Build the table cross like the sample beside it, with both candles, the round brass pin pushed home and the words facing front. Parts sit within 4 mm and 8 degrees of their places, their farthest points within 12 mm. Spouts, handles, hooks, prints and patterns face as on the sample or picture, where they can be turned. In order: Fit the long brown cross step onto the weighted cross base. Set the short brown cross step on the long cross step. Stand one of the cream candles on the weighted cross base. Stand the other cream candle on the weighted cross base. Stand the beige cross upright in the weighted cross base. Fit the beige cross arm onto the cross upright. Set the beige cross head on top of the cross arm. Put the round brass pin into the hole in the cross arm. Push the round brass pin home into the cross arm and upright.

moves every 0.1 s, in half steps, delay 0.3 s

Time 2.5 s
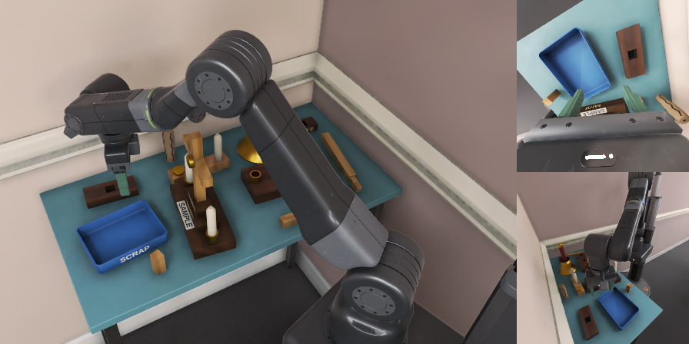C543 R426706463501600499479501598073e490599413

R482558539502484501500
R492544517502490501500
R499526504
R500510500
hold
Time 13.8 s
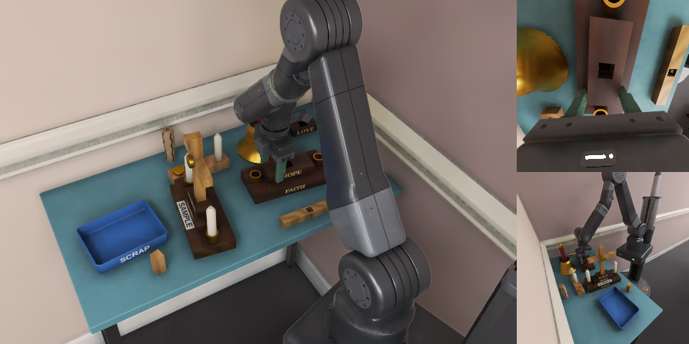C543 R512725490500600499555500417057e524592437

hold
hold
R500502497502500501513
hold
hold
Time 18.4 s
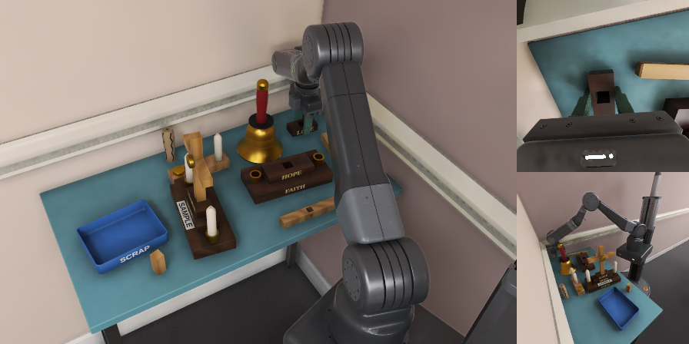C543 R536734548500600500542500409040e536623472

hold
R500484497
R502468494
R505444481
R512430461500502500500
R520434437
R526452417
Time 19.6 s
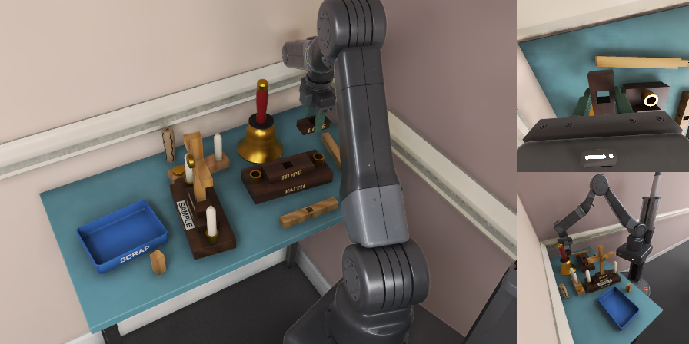C543 R542718528500600500541500409039e540603457

R443482416
R433488423
R432494430
R446506449499502502500
R466516466
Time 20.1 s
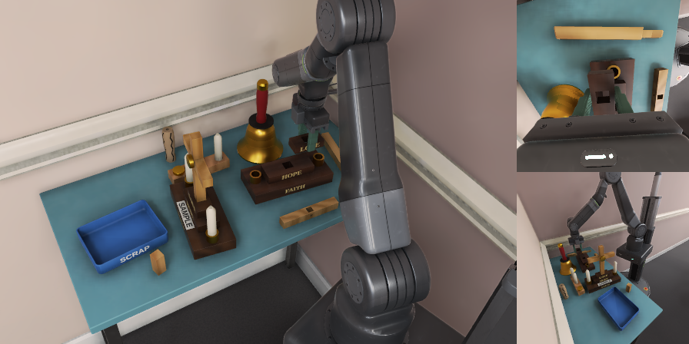C543 R533713505500600500540500408039e538590441

R483520482
R495514494
hold
R501500498
hold
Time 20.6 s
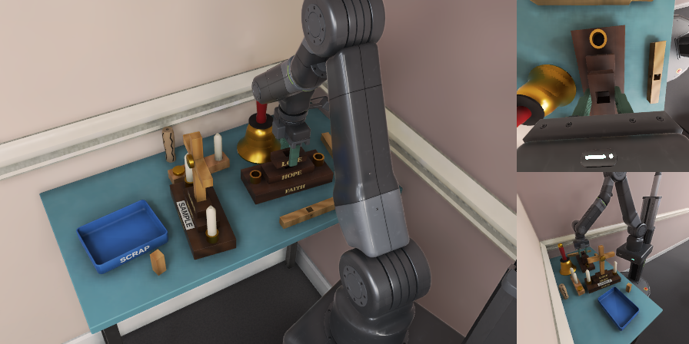C543 R522716495500600499539499408039e532588435

hold
R501506498
R501512498
R500514497
R500510497
R500506497
R501504498
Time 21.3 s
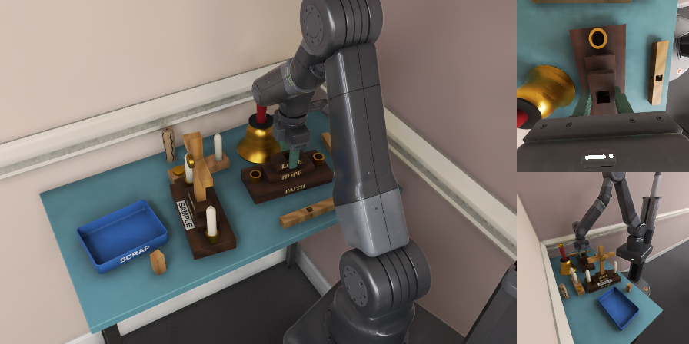C543 R523718495500600499539499408039e531589436

hold
hold
R500502497499500502515
hold
hold
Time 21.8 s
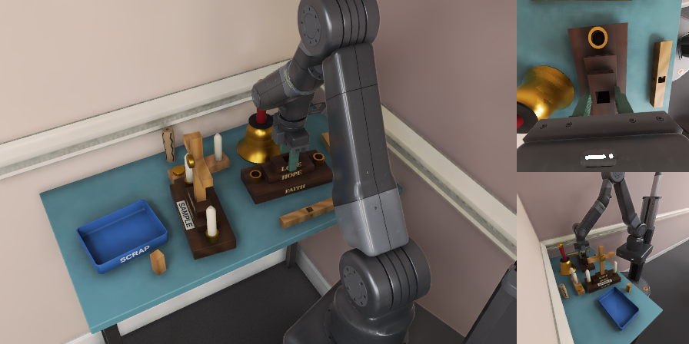C543 R523720495500600500539500408039e531590437

hold
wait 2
R501494498
R501480498
R497462498500498500486
R483440499500494500500
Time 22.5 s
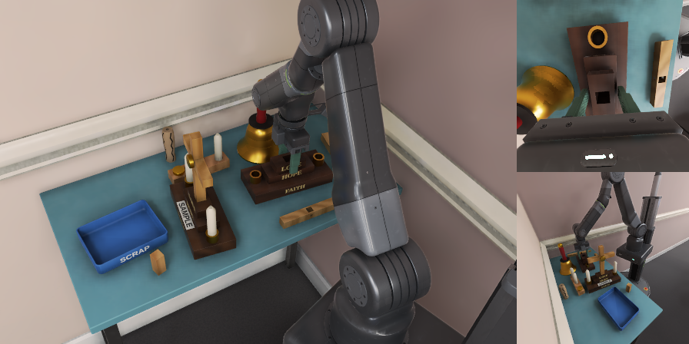C543 R522721495499600499539499408054e531590438

R463426502501486498500
R432432506503482500500
R407450507500478500500
R393468508500478500500
R389478510500478500500
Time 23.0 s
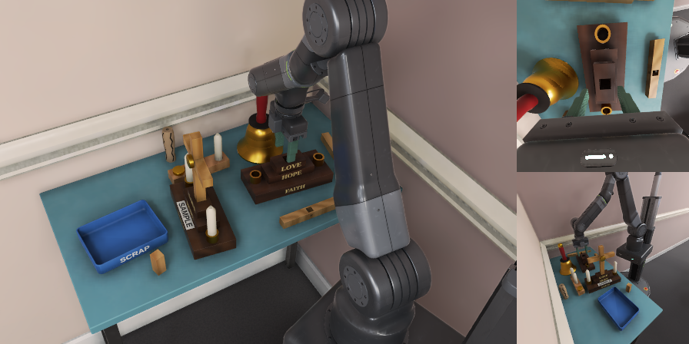C543 R519709495500600499544500410044e532586431

R389482510500478500500
R389486510500478500500
R389492510500478503500
R393498508500478503500
R411508507502482501500
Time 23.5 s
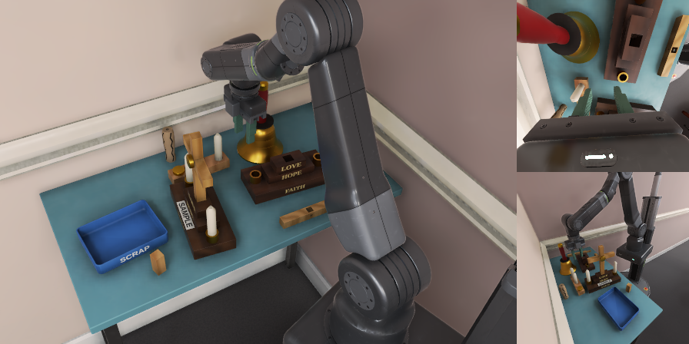C543 R491700498501600500561499421040e521588429

R435516506500486500500
R468516503500492500500
R492514501
R501506498
hold
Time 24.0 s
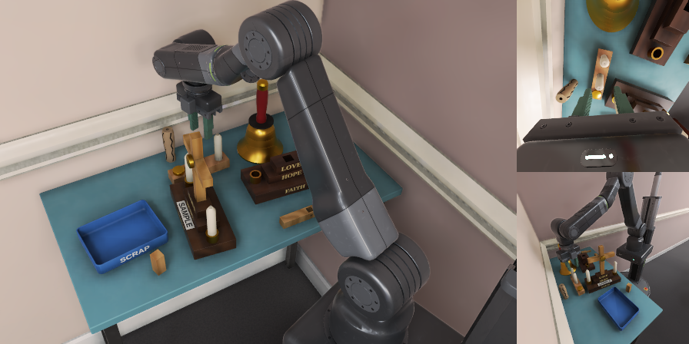C543 R466701501501600500574499433040e508596432

hold
R501508498
R503520500
R503536500
R501544498
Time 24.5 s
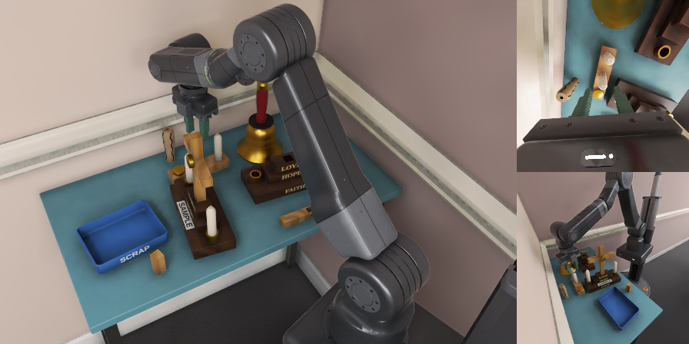C543 R465703501500600500575500433040e507598433

R501544498
R501536498
R501528498
R501518498
R501508498
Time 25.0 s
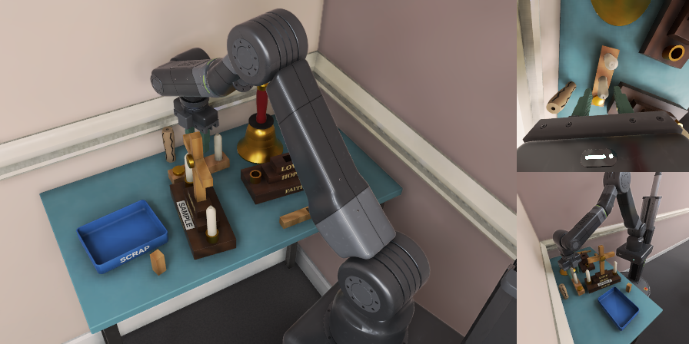C543 R465714501500600500575500433040e504601436

hold
hold
R501498498502500501469
hold
hold
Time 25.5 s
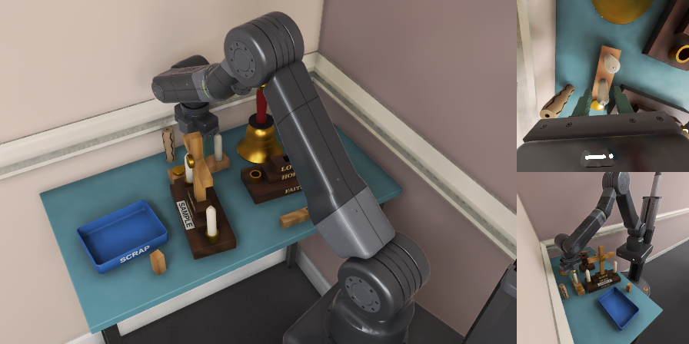C543 R465717501500600500575500433040e503603437

hold
hold
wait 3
R501484498
R502466497500498500500
R510446493500496500500
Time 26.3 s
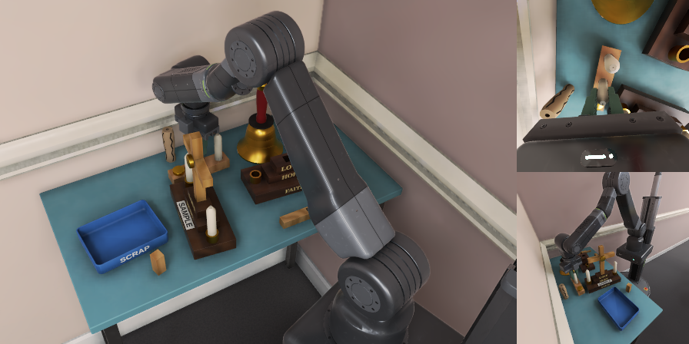C543 R465717501500600500575500433019e503603437

R524438488500494500500
R553442477498490499500
R580454468498484499500
R595466462500482500500
R596474457500482500500
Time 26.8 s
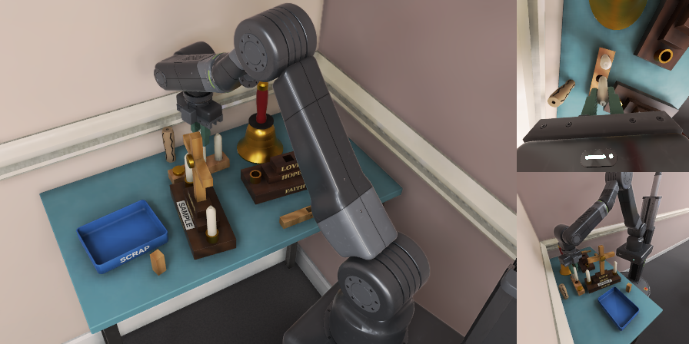C543 R468706500500600501577501436019e507597433

R596480457498484499500
R590488461498484499500
R572500469500486500500
R550512478501490498500
R526516489
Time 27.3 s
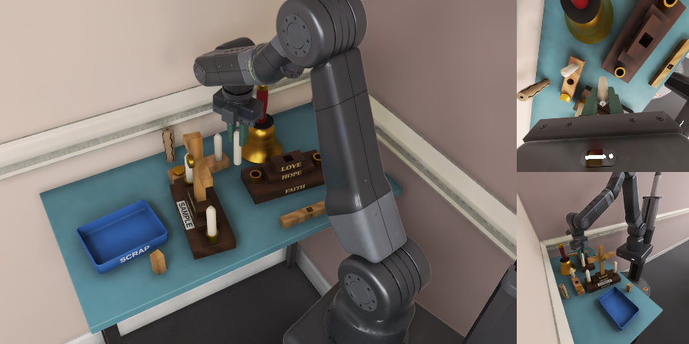C543 R493699489500600500586500449019e522585424

R509514495
R501508498
hold
hold
hold
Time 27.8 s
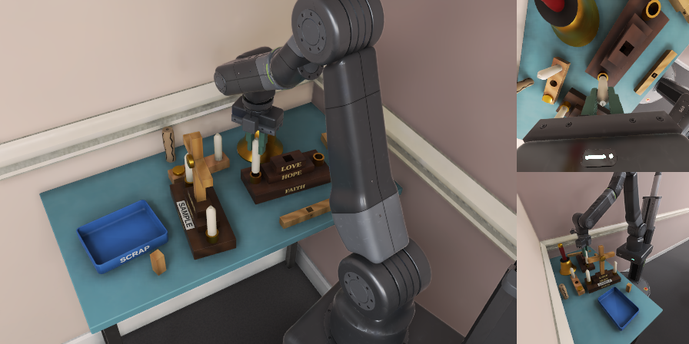C543 R502702486500600500589500454019e528582421

R501506498
R501512498
R501514498
R501514498
R501520498
R501526498
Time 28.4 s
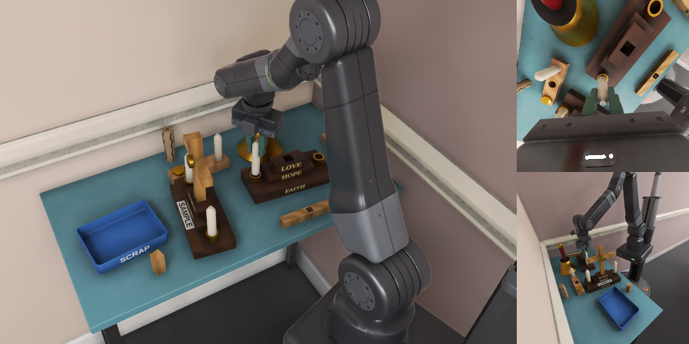C543 R502704486500600500589500454019e527583422

R501530498
R501530498
R501526498
R500530497
hold
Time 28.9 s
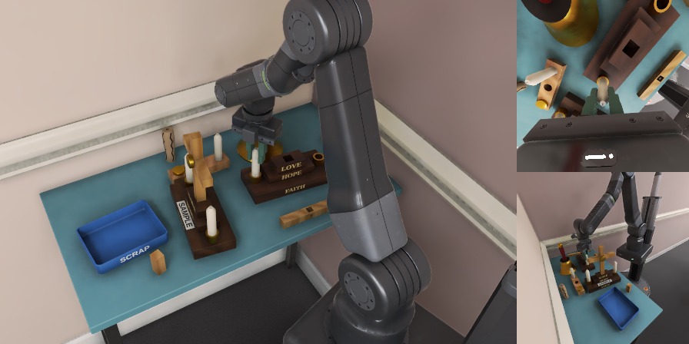C543 R502710486500600500589500454019e525585425

R501532498
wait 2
R501524498
R500516497
R500508497
R501502498500500500516
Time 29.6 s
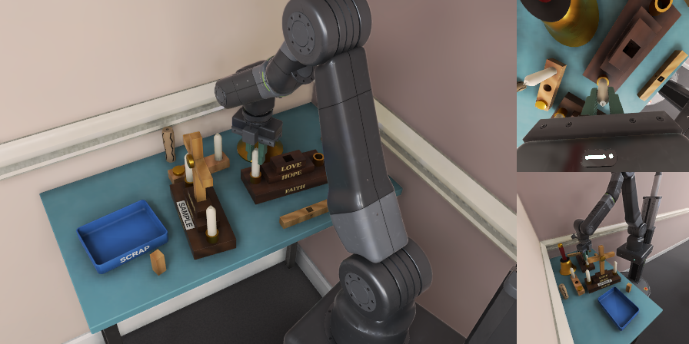C543 R502710486500600500589500454019e524585426

R501500498
hold
hold
hold
hold
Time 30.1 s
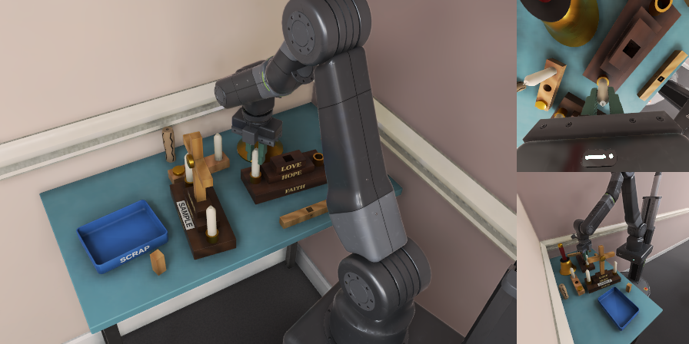C543 R502710486500600500589500454019e525585425

R500496497
R500484497
R501466498
R500446500500498500500
R494434505500496500506
R472440524500486500500
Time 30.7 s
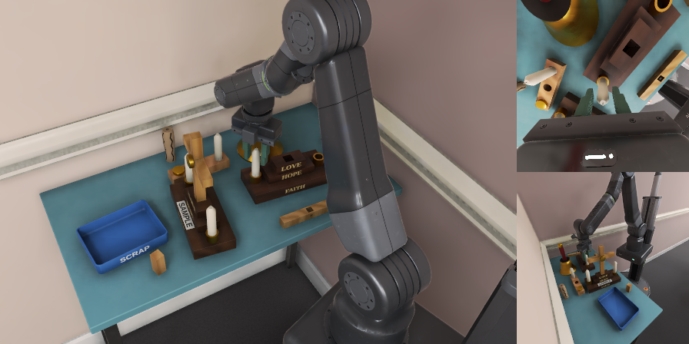C543 R501709486500600500589500454035e525584425

R447452545500474500500
R430472562500466500500
R422486569500466500500
R423508567500466500500
R432526559500468500500
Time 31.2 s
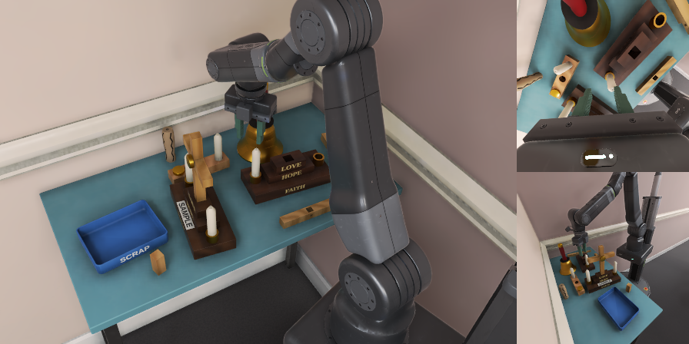C543 R496695491500600500593500464041e526583422

R455542539499474502500
R477546517500480503500
R494534505502488501500
R498518499
R501508498
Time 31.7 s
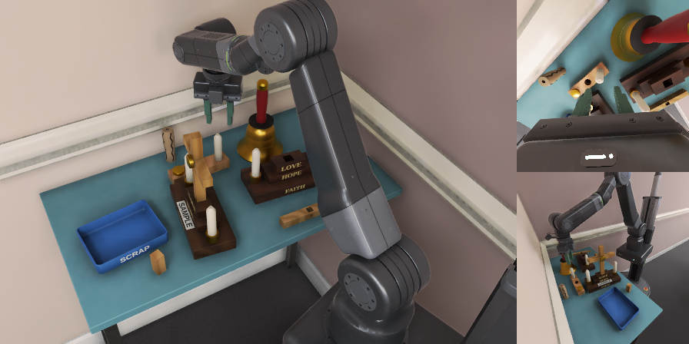C543 R478698507501600499600499492041e514595435

hold
hold
hold
R501508498
R501520498
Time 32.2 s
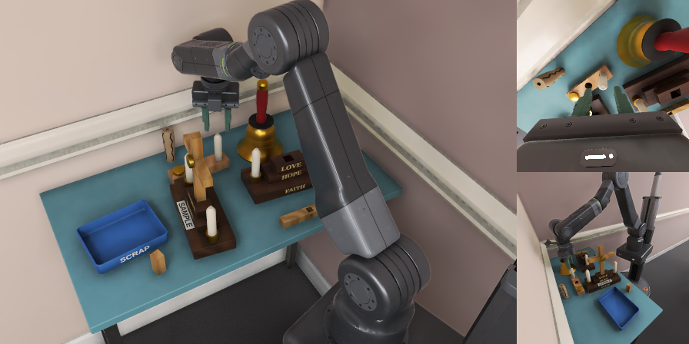C543 R477704508500600500600500498041e512597437

R501534498
R500542500
R501542498
R501538498
R500528497
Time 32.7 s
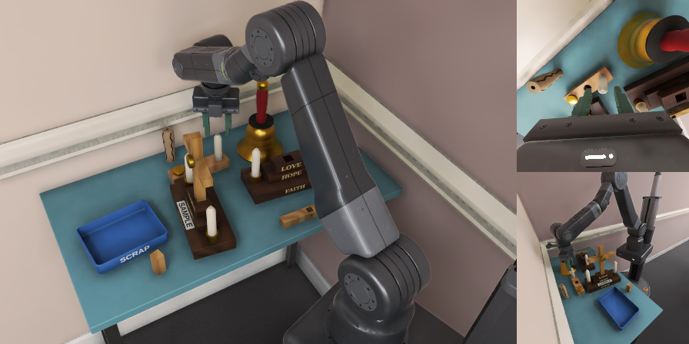C543 R477709508500600500600500497041e511598438

R500520497
hold
R501500498
R501498498502500501469
hold
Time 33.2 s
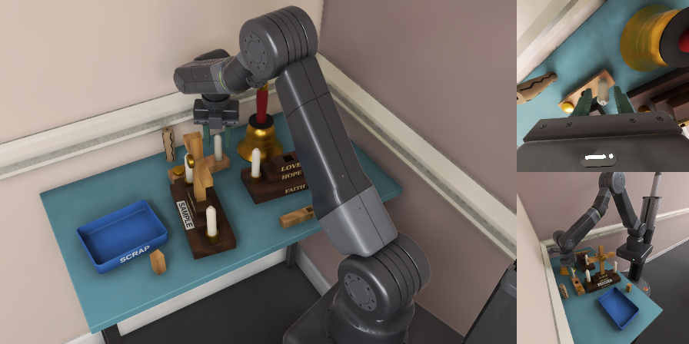C543 R477717508500600500600500497041e509602441

R501498498500500500500
hold
hold
hold
hold
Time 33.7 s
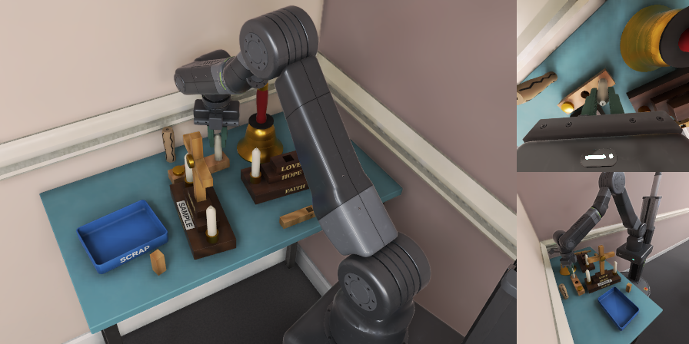C543 R477717508500600500600500497019e509602441

hold
R501484498
R501466498
R506444499
R515432497500496500500
R542430494500494500500
R570438494500492500500
R592452492500490500500
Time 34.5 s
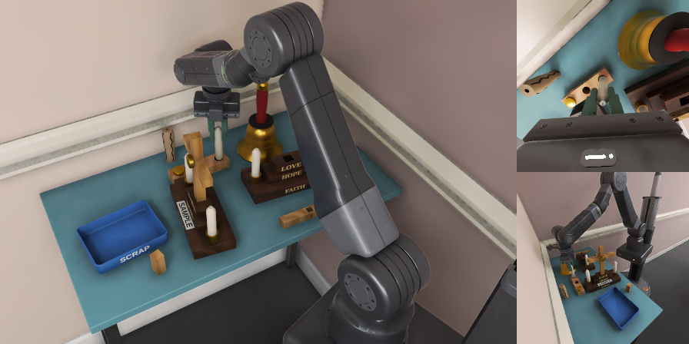C543 R478709508500600500600500498019e510599439

R600466491500490500500
R602476492498490499500
R602480492498490499500
R603484491501490498500
R606486490501490498500
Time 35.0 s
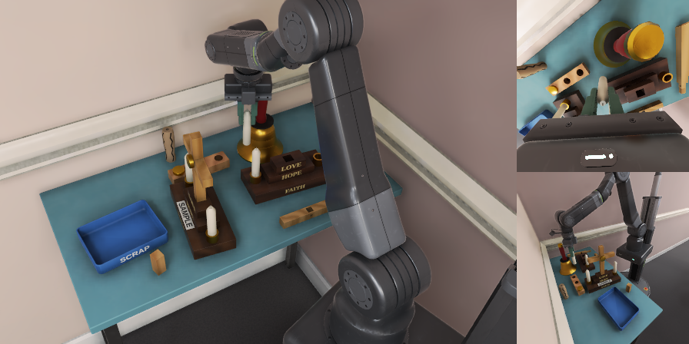C543 R498696507499600500600501506019e524589433

R606490490500490497500
R603498491498490499500
R600510491500490500500
R593522491500490500500
R566532493501492498500
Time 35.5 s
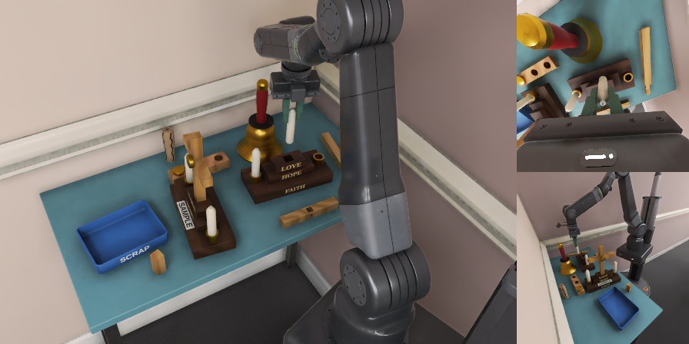C543 R526693505500600500599500516019e537583429

R535536497
R512530497501498498500
R502518497
hold
hold
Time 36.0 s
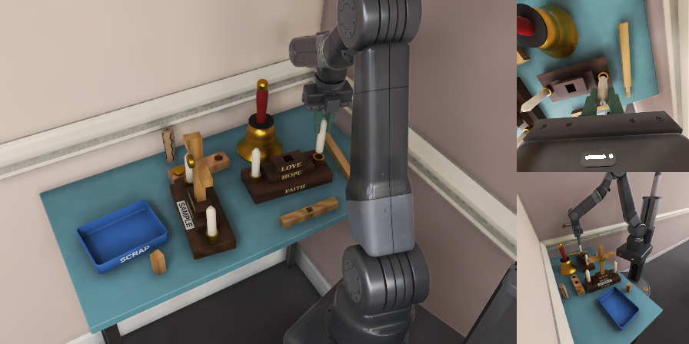C543 R543700504500600500598500522019e544583431

hold
R500506497
R500512497
R500516497
R500514497
R500520497
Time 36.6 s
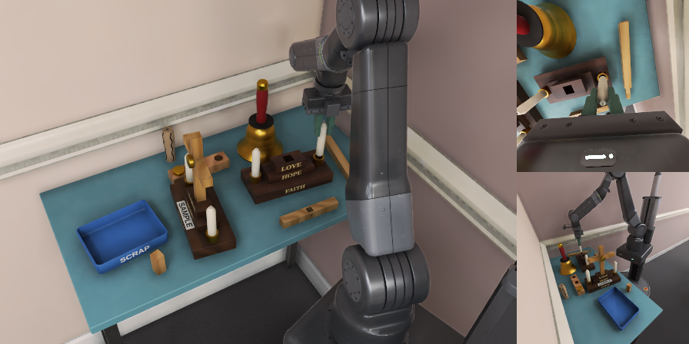C543 R543702504500600500597500522019e544584433

R500526497
R500530497
R500530497
R500528497
R500530497
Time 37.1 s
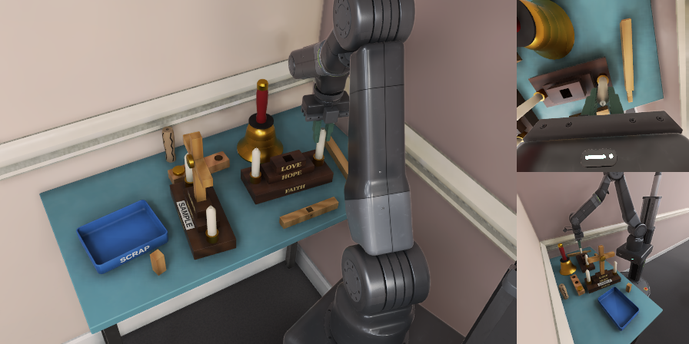C543 R543708504500600500597500522019e543586436

R500532497
hold
hold
R500524497
R500516497
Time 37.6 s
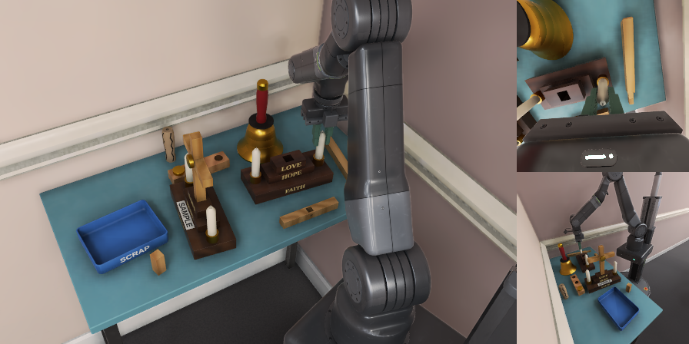C543 R543710504500600500597500522019e543587438

R500508497
R500502497500500500516
hold
R500500497
hold
R500494497
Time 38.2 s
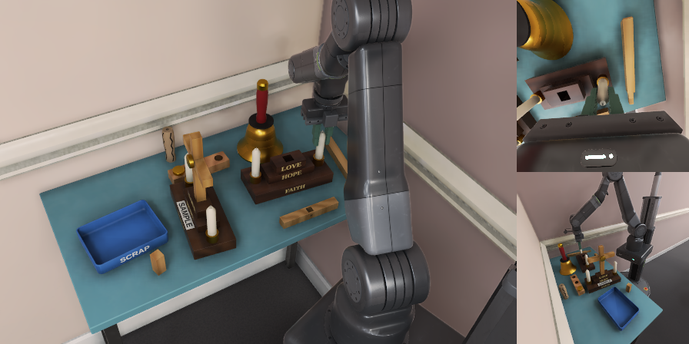C543 R543710504500600500597500522021e543587437

R501484498
R501468498
R501448498
R502434497503500502507
R516434499515498504500
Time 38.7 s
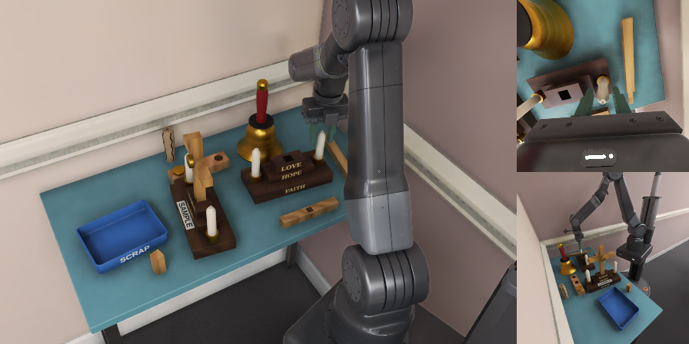C543 R543708504500600500597500522035e543586436

R533440503527496508500
R550450503533494510500
R562466505535494510500
R561506506535496510500
R551548506535496510500
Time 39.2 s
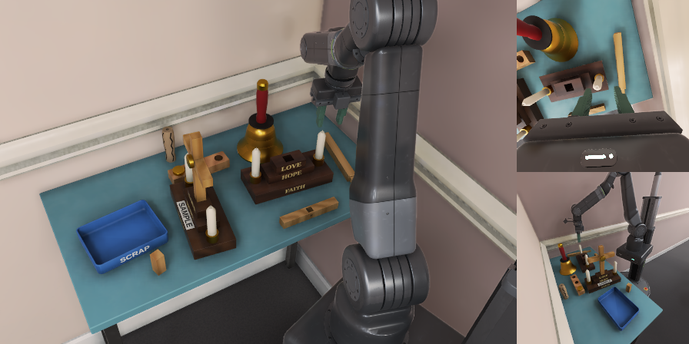C543 R548693504495599513597501524042e547580424

R534582506534494508500
R519594505532496507500
R510590503524498505500
R507580500518498503500
R503572500513498503500
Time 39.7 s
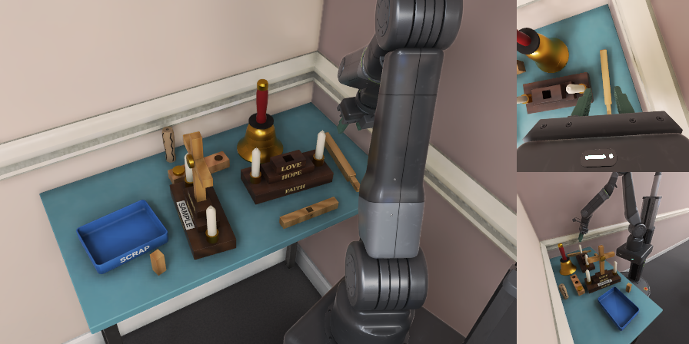C543 R561702506485589543595501530042e555578421

R500562500509498502500
R498548499
R498530499
R498514499502500501500
R498506499
